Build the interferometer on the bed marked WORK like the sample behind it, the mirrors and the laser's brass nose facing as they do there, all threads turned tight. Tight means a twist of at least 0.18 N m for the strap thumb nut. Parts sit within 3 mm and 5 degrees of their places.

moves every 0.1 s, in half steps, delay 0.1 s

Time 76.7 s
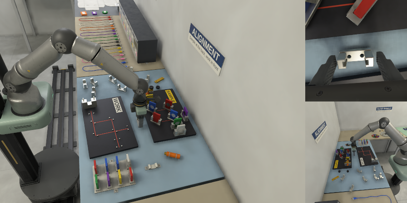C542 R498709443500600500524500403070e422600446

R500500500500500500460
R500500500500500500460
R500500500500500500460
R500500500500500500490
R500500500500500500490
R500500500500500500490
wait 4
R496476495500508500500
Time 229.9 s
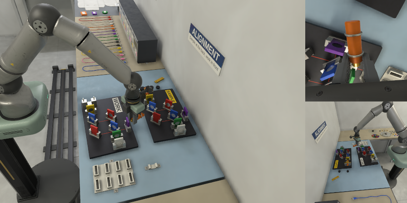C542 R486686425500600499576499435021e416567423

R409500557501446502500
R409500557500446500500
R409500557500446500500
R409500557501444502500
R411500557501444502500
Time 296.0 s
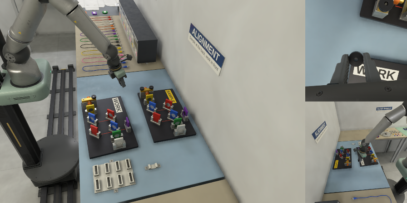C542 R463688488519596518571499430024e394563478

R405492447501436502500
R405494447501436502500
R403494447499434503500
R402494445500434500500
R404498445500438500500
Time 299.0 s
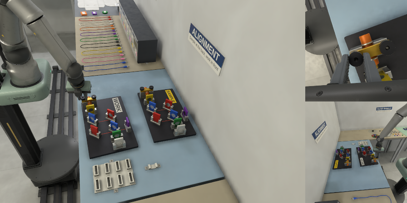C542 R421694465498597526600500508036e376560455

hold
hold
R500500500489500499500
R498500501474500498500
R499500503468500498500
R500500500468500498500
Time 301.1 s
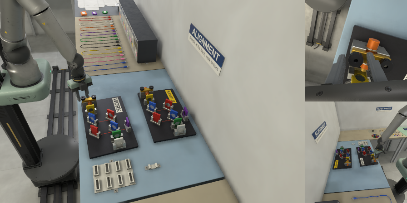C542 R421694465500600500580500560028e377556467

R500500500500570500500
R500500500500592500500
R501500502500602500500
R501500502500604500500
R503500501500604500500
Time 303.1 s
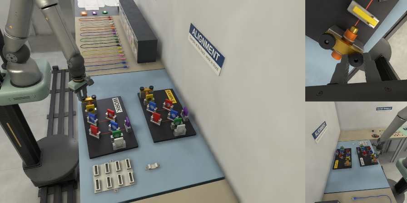C542 R421694465499600500432500426024e383556488

R502500499500602500500
R502500499500604500500
R502500499500604500500e512508536
R502500499498602501500
R501500497498602501500
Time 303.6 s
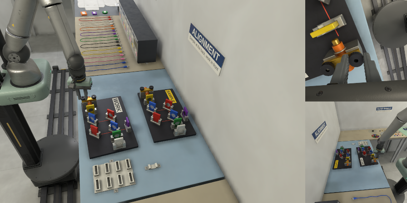C542 R421694465500600501401500517024e386558497

R501500497500604500500
R501500497500604500500
R502500499498602501500
R500500500498602501500
R500500500500596500500
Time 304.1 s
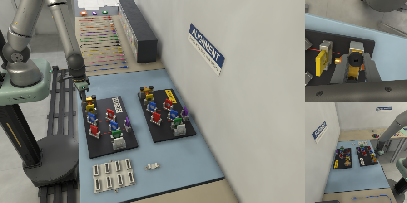C542 R421694465500600500461500592024e389562507

R500500500500560500500
hold
R500500500500502500500
hold
R500500500500496500512
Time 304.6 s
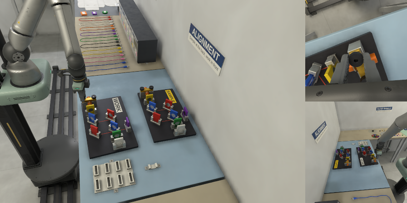C542 R421694465500600500496500600024e390563510

R500500500500484500500
R500500500500466500500
R500500500500436500500
R500500500500410500500
R500500500500398500500
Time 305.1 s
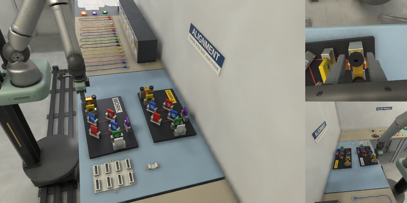C542 R421694465500600500442500582036e389561504

R500500500500396500500
R500500500500396500500
R500500500500396500500
R498500501500396500500
R500500500500398500500
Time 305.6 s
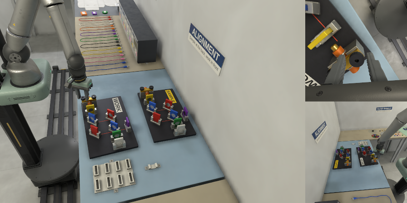C542 R421694465500600500400500504036e386558494

R500500500500398500500
R500500500500396500500
R499500498501396502500
R500500500501396502500
R500500500500398500500
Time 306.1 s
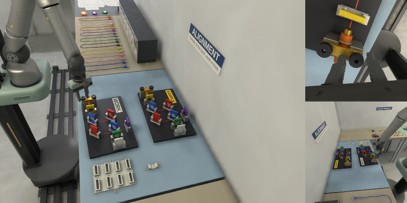C542 R421694465500600500451500413036e383556486

R500500500500398500500
R500500500500396500500
R500500500500396500500
R500500500500396500500
R500500500500398500500
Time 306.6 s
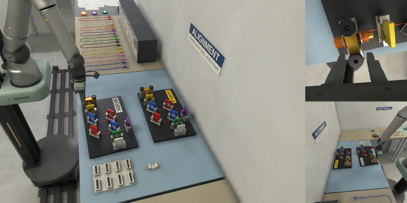C542 R421694465500600500539500408036e381556479

R500500500500398500500
R500500500500396500500
R500500500500396500500
R500500500501398502500
R498500501501398502500
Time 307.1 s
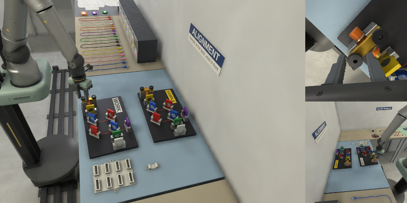C542 R421694465499600500600500493036e379556472

R500500500500396500500
R499500498500396500500
R500500500502404499500
R500500500502442499500
R500500500500482500500
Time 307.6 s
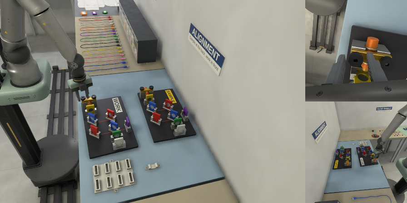C542 R421694465500600500577500564036e377556466

hold
hold
R500500500500520500464
R500500500500542500500
R500500500500570500500
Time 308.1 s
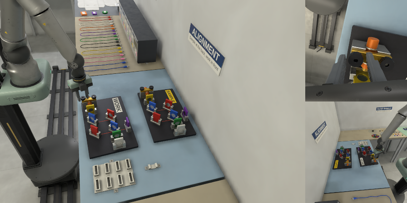C542 R421694465500600500586500551025e378556467

R500500500500592500500
R501500502500602500500
R501500502500604500500
R501500502500604500500
R503500501500602500500
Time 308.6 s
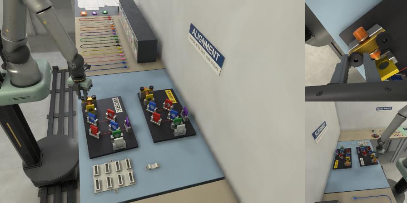C542 R421694465500600500591500459024e380556473

R503500501500602500500
R503500501500604500500e510500532
R503500501500604500500
R503500501500602500500
R503500501500602500500
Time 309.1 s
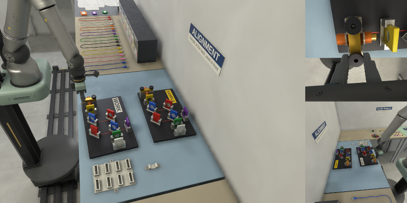C542 R421694465500600500506500400024e382556481

R503500501500604500500
R504500499500604500500
R504500499500602500500
R504500499500602500500
R504500499500604500500
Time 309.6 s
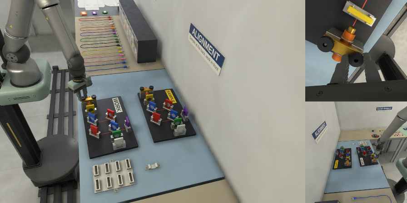C542 R421694465500600501419500441024e384556488

R502500499500604500500
R502500499498604501500
R501502497498604501500
R501502497500602500500
R501502497500602500500
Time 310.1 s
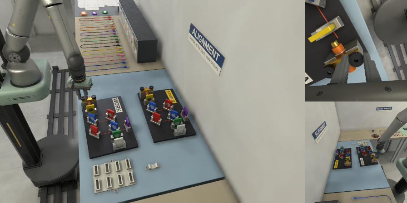C542 R421695465500600501404500527024e386558496

R501502497498604501500
R501502497498604501500
R499502498500604500500
R499502498500602500500
R499502498500596500500
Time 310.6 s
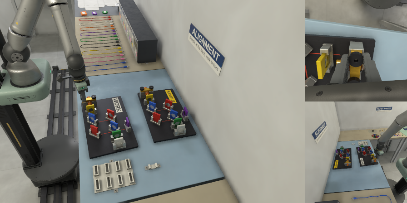C542 R421695465501600500479500598024e389561506

R500502500500558500500
R500502500501520502500
hold
hold
R500502500500482500511
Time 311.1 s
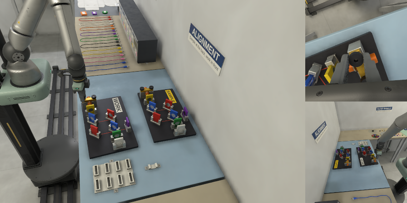C542 R421695465500600500497500600024e391563510

R500502500500462500500
R500500500500434500500
R499500498500408500500
R498500501500398500500
R500500500500396500500
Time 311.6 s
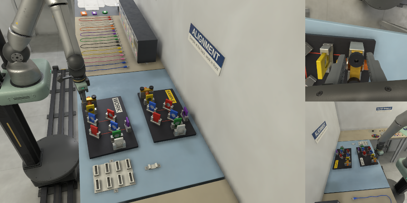C542 R421695465500600500434500575035e388560502

R500498500500396500500
R500500500500396500500
R500500500500398500500
R500500500501398502500
R500500500500396500500
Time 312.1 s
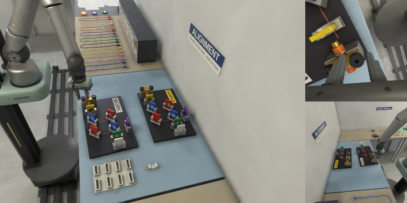C542 R421695465500600500401500485035e386557492

R500500500500396500500
R500500500500398500500
R500500500500398500500
R498500501500398500500
R500500500500396500500
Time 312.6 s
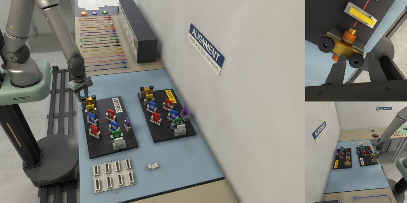C542 R421695465500600500459500409035e383556484

R500500500500396500500
R500500500500398500500
R500500500500398500500
R500500500500398500500
R500500500500396500500
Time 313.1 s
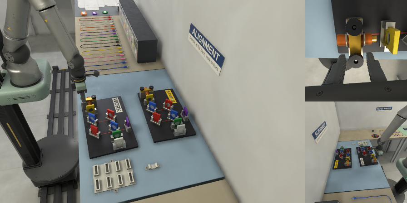C542 R421695465500600500563500423035e381556477

R500500500500396500500
R500500500500398500500
R500500500500398500500
R500500500500396500500e494502483
R500500500500396500500
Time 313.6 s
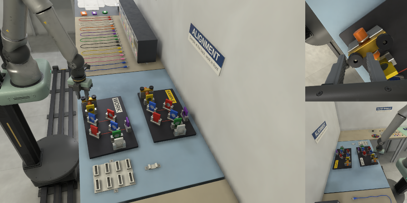C542 R421695465500600500599500512035e379556471

R500500500500398500500
R499500498500404500500
R500500500500442500500
R500500500500482500500
hold
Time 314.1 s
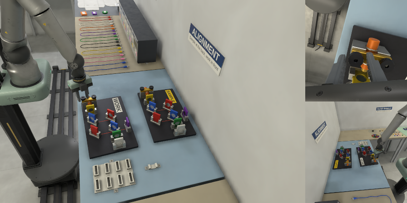C542 R421695465500600500577500563035e378556466

hold
R500500500500520500465
R500500500500544500500
R501500502500570500500
R501500502500592500500
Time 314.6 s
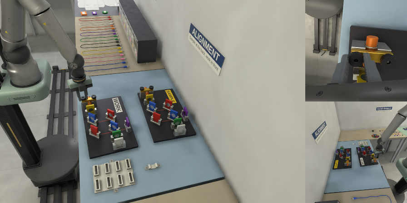C542 R421695465500600500596500526025e379556469

R501500502500600500500
R501500502500602500500
R501500502500604500500
R503500501500604500500
R503500501500604500500
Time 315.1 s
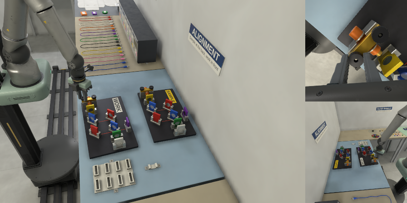C542 R421695465500600500575500434025e380556475

R503500501500604500500
R503500501500602500500
R503500501500602500500
R504500501500604500500
R504500501500604500500
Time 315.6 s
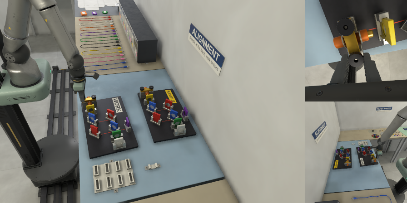C542 R421695465500600500485500401025e382556482

R504500499500604500500
R504500499500604500500
R504502499500604500500
R504502499500604500500
R504502499498602501500
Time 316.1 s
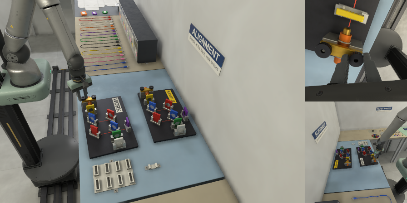C542 R421695466500600501409500459025e385557489

R503502497498604501500
R503502497498604501500
R501502497498604501500
R501502497498604501500e514512542
R501502497498604501500
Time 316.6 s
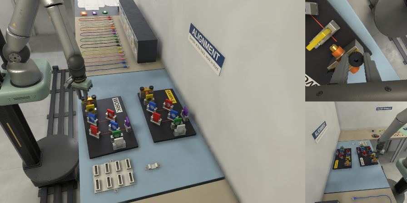C542 R421695465500600501416500554025e387559498

R501502497500604500500
R499502498500602500500
R499502498498602501500
R499502498498596501500
R499502498500560500500
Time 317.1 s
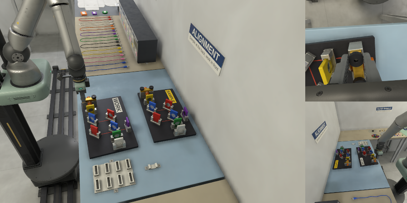C542 R421695465501600500493500600025e390563509

hold
hold
R500502500500484500511
R500502500500464500500
R500500500500434500500
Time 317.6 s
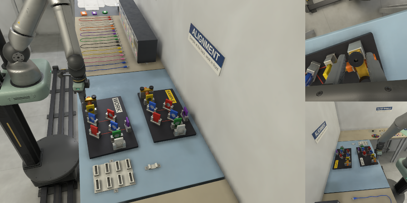C542 R421695465500600500477500597036e391563508

R500500500500408500500
R500500500500398500500
R500500500500396500500
R498498501500396500500
R499500498500398500500
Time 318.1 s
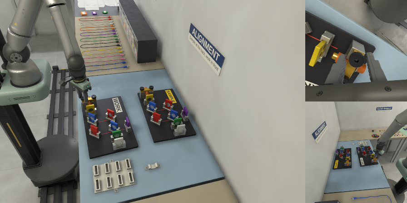C542 R421695465500600500410500544036e387559498

R500500500500398500500
R500500500500396500500
R500500500500398500500
R500500500500398500500
R500500500500398500500
